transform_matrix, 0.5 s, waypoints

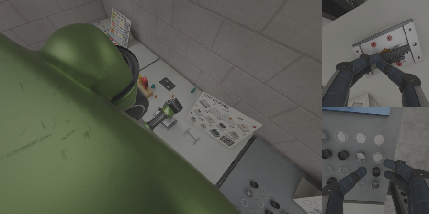R 250 -690 183, 0 0 -100, -99 -17 0, 30, tips 0 -24 146, 12 23 146, -12 23 146. L 317 251 117, -19 -7 -98, 47 87 -15, 0, tips 0 9 145, 12 1 143, -12 -11 147. Base. Camera 72 44 930, 29 33 -90, 75 -66 0
right matrix: 0.168 -0.986 -0.004 0.250 -0.986 -0.168 0.002 -0.690 -0.003 0.004 -1.000 0.183; gripper: 0.030; thumb: 0.000 -0.024 0.146; index: 0.012 0.023 0.146; middle: -0.012 0.023 0.146
left matrix: -0.864 0.466 -0.189 0.317 0.485 0.872 -0.067 0.251 0.133 -0.149 -0.980 0.117; gripper: 0.000; thumb: 0.000 0.009 0.145; index: 0.012 0.001 0.143; middle: -0.012 -0.011 0.147
base: 0.000 0.000 0.000

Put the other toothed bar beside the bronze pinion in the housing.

right index: 0.012 0.023 0.147; middle: -0.012 0.023 0.147
left matrix: -0.865 0.460 -0.202 0.297 0.482 0.873 -0.075 0.246 0.142 -0.162 -0.976 0.095; thumb: 0.000 -0.002 0.140; index: 0.012 0.004 0.141; middle: -0.012 0.006 0.139
